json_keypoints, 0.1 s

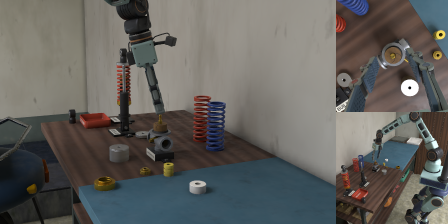R 621 -1 160, 24 -8 -97, -33 -94 -1, 57. Base. Camera 173 -1177 441, 37 90 -24, 93 -37 1
{"arm": {"points": [591.7, 8.9, 275.8, 633.7, 35.7, 160.1, 608.2, -37.2, 159.6]}, "base": [0.0, 0.0, 0.000]}

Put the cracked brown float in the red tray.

{"arm": {"points": [593.0, 9.4, 276.5, 636.0, 35.8, 161.0, 610.5, -37.0, 160.6]}, "base": [-0.1, 0.0, 0.000]}
